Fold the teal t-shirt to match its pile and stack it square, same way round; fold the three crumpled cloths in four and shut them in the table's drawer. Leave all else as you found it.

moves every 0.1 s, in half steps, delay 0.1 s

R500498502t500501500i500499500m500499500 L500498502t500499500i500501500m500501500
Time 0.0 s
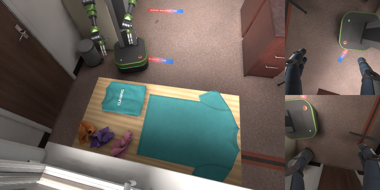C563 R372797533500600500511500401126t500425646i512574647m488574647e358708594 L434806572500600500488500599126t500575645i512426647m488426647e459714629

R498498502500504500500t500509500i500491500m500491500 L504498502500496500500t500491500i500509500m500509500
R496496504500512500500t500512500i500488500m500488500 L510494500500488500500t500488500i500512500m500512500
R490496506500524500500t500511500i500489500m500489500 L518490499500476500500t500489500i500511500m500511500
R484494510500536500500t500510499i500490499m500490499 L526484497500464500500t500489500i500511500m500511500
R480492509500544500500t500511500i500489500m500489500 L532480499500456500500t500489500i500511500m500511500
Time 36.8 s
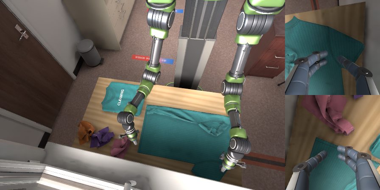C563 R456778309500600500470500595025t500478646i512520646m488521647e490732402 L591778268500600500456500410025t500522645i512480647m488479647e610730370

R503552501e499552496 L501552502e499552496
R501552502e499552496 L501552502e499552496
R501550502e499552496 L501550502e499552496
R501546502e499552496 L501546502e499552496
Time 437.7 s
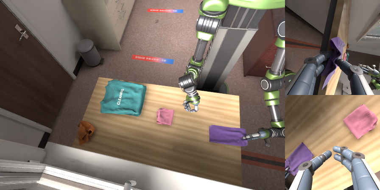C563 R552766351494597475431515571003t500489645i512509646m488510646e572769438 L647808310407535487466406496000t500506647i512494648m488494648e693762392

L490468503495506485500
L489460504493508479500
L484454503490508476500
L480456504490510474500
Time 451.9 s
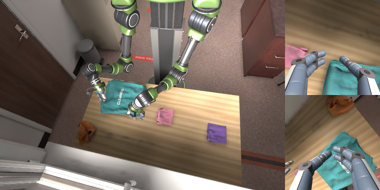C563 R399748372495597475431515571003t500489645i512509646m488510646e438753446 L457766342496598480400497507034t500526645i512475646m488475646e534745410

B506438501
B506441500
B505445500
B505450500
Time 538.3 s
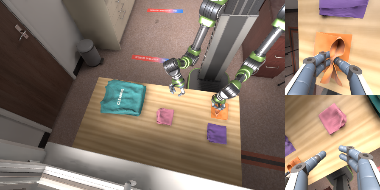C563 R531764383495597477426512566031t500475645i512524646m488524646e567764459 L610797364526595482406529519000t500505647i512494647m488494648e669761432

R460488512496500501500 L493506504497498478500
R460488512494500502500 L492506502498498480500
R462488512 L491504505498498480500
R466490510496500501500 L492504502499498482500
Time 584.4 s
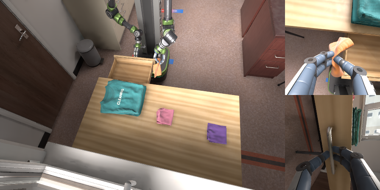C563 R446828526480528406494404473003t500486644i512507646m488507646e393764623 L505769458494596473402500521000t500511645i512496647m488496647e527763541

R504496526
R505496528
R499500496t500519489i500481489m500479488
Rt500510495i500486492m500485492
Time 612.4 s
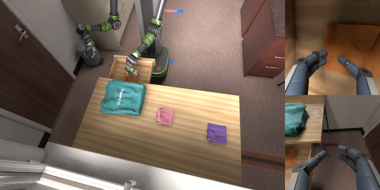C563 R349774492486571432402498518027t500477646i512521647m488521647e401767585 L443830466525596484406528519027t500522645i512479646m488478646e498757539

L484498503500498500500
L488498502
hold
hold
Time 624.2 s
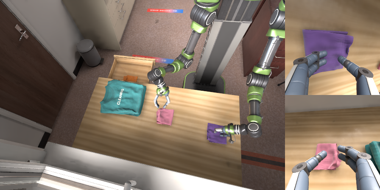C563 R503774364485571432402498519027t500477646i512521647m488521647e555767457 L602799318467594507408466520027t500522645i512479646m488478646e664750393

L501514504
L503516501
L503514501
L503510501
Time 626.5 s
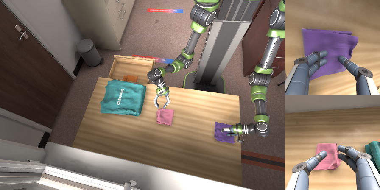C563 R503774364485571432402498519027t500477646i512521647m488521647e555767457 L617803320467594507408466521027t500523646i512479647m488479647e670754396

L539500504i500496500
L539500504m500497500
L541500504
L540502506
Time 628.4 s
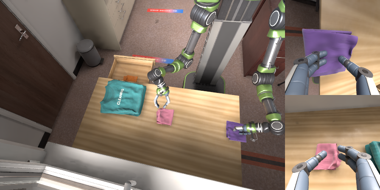C563 R503774364485571432402498519027t500477646i512521647m488521647e555767457 L636803321467594507408466521028t500523646i512479647m488478647e678757400

L509476501t500515500i500474499m500474499
L513470500501498502500i500478498m500478498
L519472500500496513500i500493499m500493499
L528478502501494523500i500504500m500504500
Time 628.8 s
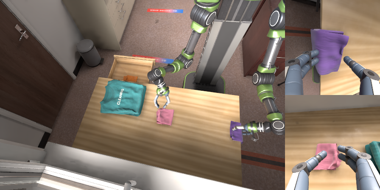C563 R503774364485571432402498519027t500477646i512521647m488521647e555767457 L637800321467594507408466520067t500538646i512455646m488455646e679757400

L536488501502492531500i500508501m500508501
L540492500503490535500i500507501m500507501
L542494499503490537500
L544494499503490537500i500502500
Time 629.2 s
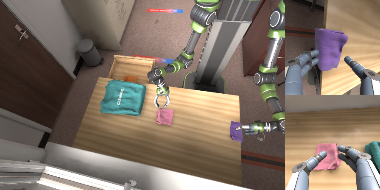C563 R503774364485571432402498519027t500477646i512521647m488521647e555767457 L642797321453588507414452516063t500539646i512459647m488459646e683758401

L544494499503490537500
L542496499503490535500
L538500500503490535500
L536504501503490535500
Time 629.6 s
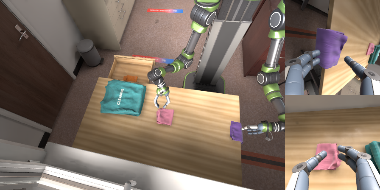C563 R503774364485571432402498519027t500477646i512521647m488521647e555767457 L649796321435576505425435510062t500539646i512461647m488461647e688758402

L530512501501488535500
L523518501500484534500
L520524502502482533500
L516526503502482533500
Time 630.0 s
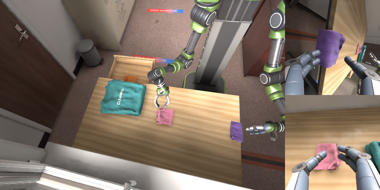C563 R503774364485571432402498519027t500477646i512521647m488521647e555767457 L654797320421561501439421505062t500539646i512461647m488461647e692758402

L516526503502484533500
L514526504502484531500
L509526501502484531500
L501524502502486527500
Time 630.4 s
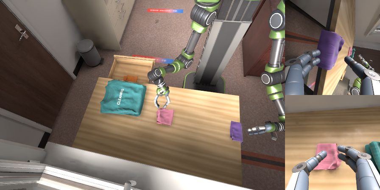C563 R503774364485571432402498519027t500477646i512521647m488521647e555767457 L656801320411545493455411499062t500539646i512461647m488461647e694757401

L485518499502490518500
L472510496
L461506496
L458502494
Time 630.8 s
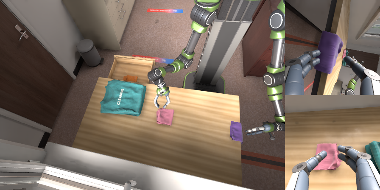C563 R504774364485571432402498519027t500477646i512521647m488521647e555767457 L654805320407534488466406495062t500539646i512461647m488461647e695755398

L461496496
L465488496
L477482499
L486478502
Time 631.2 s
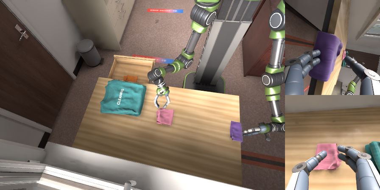C563 R503774364485571432402498519027t500477646i512521647m488521647e555767457 L648805319407534488466406495062t500539646i512461647m488461647e692755398

hold
hold
L501496502
hold
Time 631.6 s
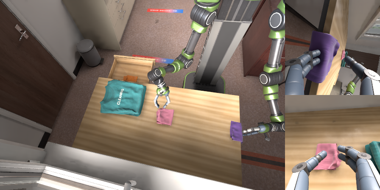C563 R503774364485571432402498519027t500477646i512521647m488521647e555767457 L646802319407534488466406495062t500539646i512461647m488461647e691757401

hold
hold
hold
L499498504
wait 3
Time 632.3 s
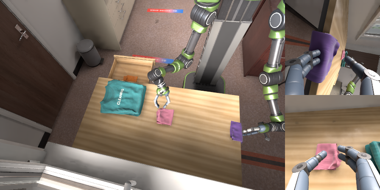C563 R503774364485571432402498519027t500477646i512521647m488521647e555767457 L646802319407534488466406495062t500539646i512461647m488461647e691757401

Lt500489500
Lt500490501
Lt500490501
Lt500490501
Lt500489500
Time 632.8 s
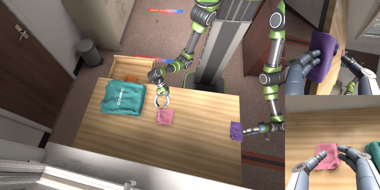C563 R503774364485571432402498519027t500477646i512521647m488521647e555767457 L646802319407534488466406495052t500530647i512461647m488461647e691757401

Lt500489499
Lt500489498
Lt500492499
hold
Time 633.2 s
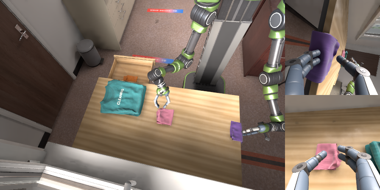C563 R503774364485571432402498519027t500477646i512521647m488521647e555767457 L646802319407534488466406495039t500517646i512461647m488461647e691757401

hold
hold
L496496501499504490500
L492496502497508478500
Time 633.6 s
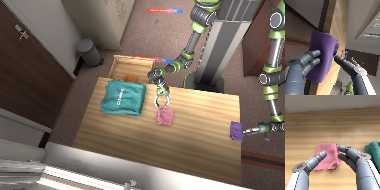C563 R503774364485571432402498519027t500477646i512521647m488521647e555767457 L646802319407534488466406495035t500512646i512461647m488461647e691757401

L488496502498512469500
L486498502497514465500
L486500502499514465500
L487500504497514465500
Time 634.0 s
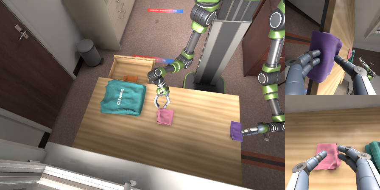C563 R503774364485571432402498519027t500477646i512521647m488521647e555767457 L644802319413549493451413499034t500512646i512461647m488461647e690758403

L489502504499514465500
L487500504498514467500
L487502504497514465500
L489502504497514465500
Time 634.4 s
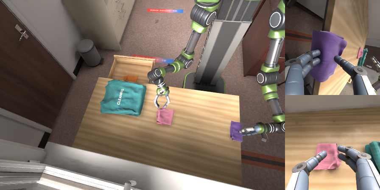C563 R503774364485571432402498519027t500477646i512521647m488521647e555767457 L642803320424566499434425504034t500512646i512461647m488461647e688759403

L489504504499514465500
L489504504500514466500
L489504504500514466500
L489504506497514465500
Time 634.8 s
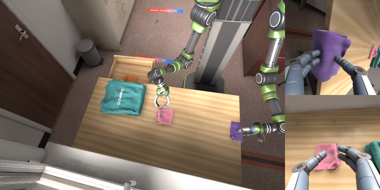C563 R503774364485571432402498519027t500477646i512521647m488521647e555767457 L640805320439579504421439511034t500512646i512461647m488461647e685758402

L489504506497514465500
L489506506498514467500
L493504504499510477500
L497502503500506487500
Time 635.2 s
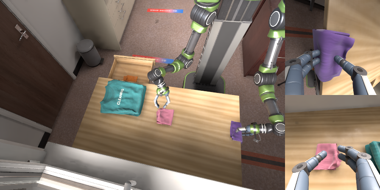C563 R503774364485571432402498519027t500477646i512521647m488521647e555767457 L639806321456590507412456518034t500512646i512461647m488461647e682757400

L501500502
hold
hold
L501502502
L499504503
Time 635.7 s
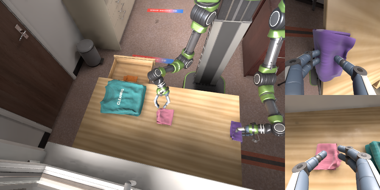C563 R503774364485571432402498519027t500477646i512521647m488521647e555767457 L639806321459591508411459519034t500512646i512461647m488461647e681757399

hold
L501504502499500498500
L501502502497500490500
L499500503496500480500
L497498503493500473500
L497500503495500470500
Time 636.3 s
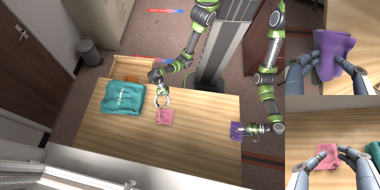C563 R503774364485571432402498519027t500477646i512521647m488521647e555767457 L639806321463593507410462520035t500513646i512461647m488461647e680757399

L497500503494500468500
L499500503494500468500
L497500503494500468500
L499500503492500469500
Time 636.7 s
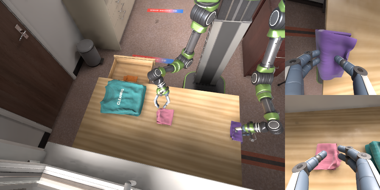C563 R503774364485571432402498519027t500477646i512521647m488521647e555767457 L638805321479598504405479521035t500513646i512461647m488461647e677757401

L499502503492500469500
L499502504492500469500
L499502504496500474500
L501504504496500482500
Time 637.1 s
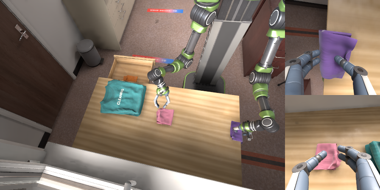C563 R503774364485571432402498519027t500477646i512521647m488521647e555767457 L638805321496600500402496522035t500513646i512461647m488461647e674758402

hold
hold
hold
L503500501500500500500
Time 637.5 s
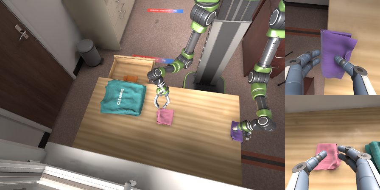C563 R503774364485571432402498519027t500477646i512521647m488521647e555767457 L638804321504600498402504521034t500512645i512461647m488461647e672758402

hold
hold
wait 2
L495496504498500494500
L487490504496500489500
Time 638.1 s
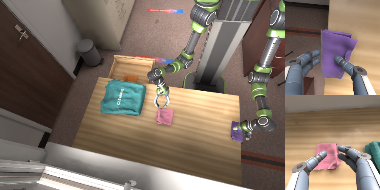C563 R503774364485571432402498519027t500477646i512521647m488521647e555767457 L638804321504600499402504521034t500512646i512461647m488461647e672758402

L477480507495500478500
L471474509495500472500
L471470509495500470500
L478470509495500477500
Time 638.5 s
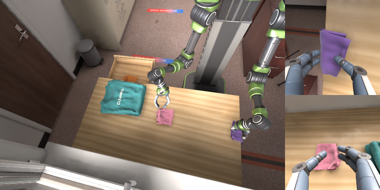C563 R503774364485571432402498519027t500477646i512521647m488521647e555767457 L635801322516599496404516521034t500512646i512461647m488461647e669757402

L497472505496498495500
L516476503499498515500
L532478500501498529500
L538480500503498535500
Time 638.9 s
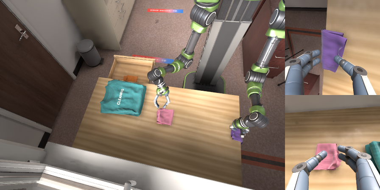C563 R503774364485571432402498519027t500477646i512521647m488521647e555767457 L634797322518598495404518520034t500512646i512461647m488461647e667757402

L539480498503498537500
L539480498503498537500
L539482498503498537500
L538482500503498537500
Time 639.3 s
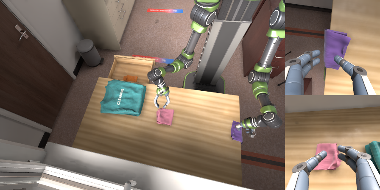C563 R503774364485571432402498519027t500477646i512521647m488521647e555767457 L640794322497600496402498519034t500512646i512461647m488461647e673759403

L534484500502498531500
L527486500502498525500
L517492501500500515500
hold
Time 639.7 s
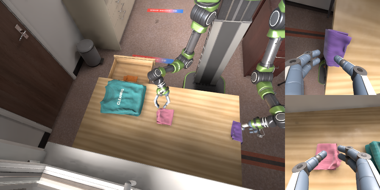C563 R503774364485571432402498519027t500477646i512521647m488521647e555767457 L645791322480598498404481518034t500512646i512461647m488461647e679759404

hold
hold
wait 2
L494506502498500486500
L489514504498500473500
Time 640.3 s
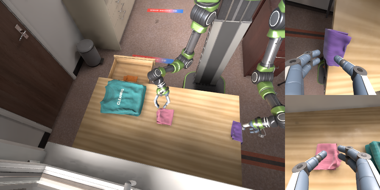C563 R503774364485571432402498519027t500477646i512521647m488521647e555767457 L645791322478598498404479518034t500512646i512461647m488461647e680759404

L483520505496502461500
L483522507497502457500
L483522507497502457500
L485522507497502457500
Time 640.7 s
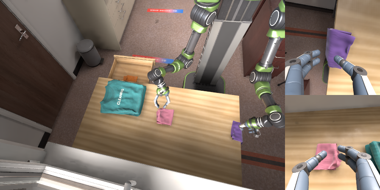C563 R503774364485571432402498519027t500477646i512521647m488521647e555767457 L643794322496600496402497519034t500512646i512461647m488461647e676759404

L485524507497502457500
L485524507497502459500
L489530506497502472500
L493534504
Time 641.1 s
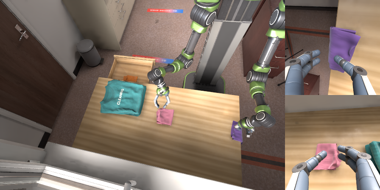C563 R503774364485571432402498519027t500477646i512521647m488521647e555767457 L641799323520598495404521520034t500512646i512461647m488461647e670758404

L499532503
L501524502
L501514502500500500500
hold
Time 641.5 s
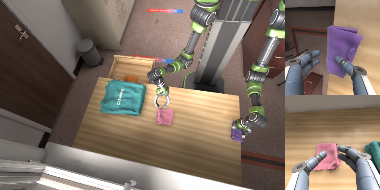C563 R503774364485571432402498519027t500477646i512521647m488521647e555767457 L640804323527596494406527520034t500512646i512461647m488461647e668758404

L499504503
L494504502
L489504504
L482502504
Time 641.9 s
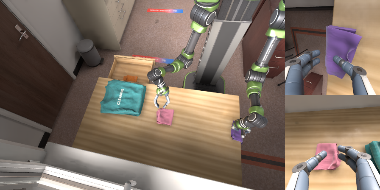C563 R503774364485571432402498519027t500477646i512521647m488521647e555767457 L640804323527596494406528520031t500509644i512461647m488461647e668758404

L478502505
L477502505
L475502506
L475502506
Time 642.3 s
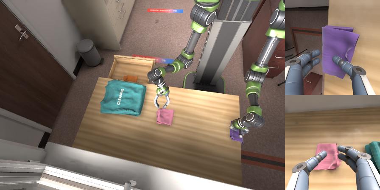C563 R503774364485571432402498519027t500477646i512521647m488521647e555767457 L636804324527596494406528520030t500508644i512461647m488461647e667758404

L475500506
L477500505
L478500505
L485502505
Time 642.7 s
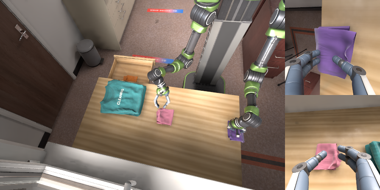C563 R503774364485571432402498519027t500477646i512521647m488521647e555767457 L632804324527596494406528520030t500508644i512461647m488461647e665758404

L490502503
L497502503
hold
hold
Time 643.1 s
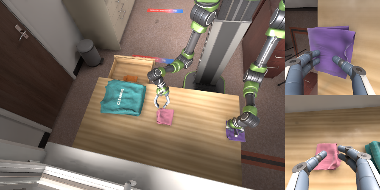C563 R503774364485571432402498519027t500477646i512521647m488521647e555767457 L630804325527596494406528520030t500508644i512461647m488461647e664757404

hold
L503490503499500504500t500530501i500506500m500506500
L505478503499500509500t500541500i500501500m500501500
L509460503499500515500t500544498i500499500m500499500
L513450502500500521500t500532496
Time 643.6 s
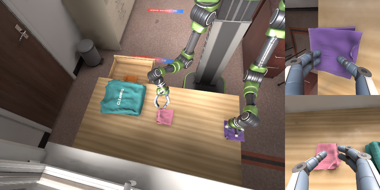C563 R503774364485571432402498519027t500477646i512521647m488521647e555767457 L630803325525596494406526520047t500527645i512464647m488463647e664758404

L520450502500500527500t500511498
L527460500502498533500t500492502
L536474501504498539500t500485503
L542482499505496541500
